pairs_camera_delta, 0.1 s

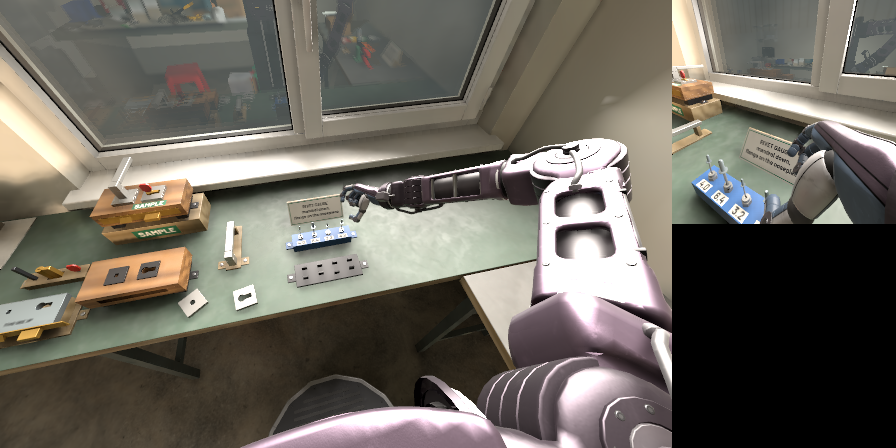R 25 -37 670, -63 62 47, -39 -77 50, 31, tips 13 10 92, 13 69 92, 5 36 62, -8 34 56, -18 32 50. Base. Head -14 52. Camera 1372, 0 -62 -79

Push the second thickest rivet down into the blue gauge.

position x=-4 y=-2 z=+2 rotation rx=+5.1 ry=+5.9 rz=-3.8 grip=-2 thumb thumb_x=+0 thumb_y=+3 thumb_z=-1 index index_x=+0 index_y=-2 index_z=+0 middle middle_x=+1 middle_y=+0 middle_z=+0 ring ring_x=+0 ring_y=+0 ring_z=+0 little little_x=+0 little_y=+0 little_z=+0 | base forward=+0 left=+0 turn_left=+0.0 | head pan=+0.1 tilt=+0.0
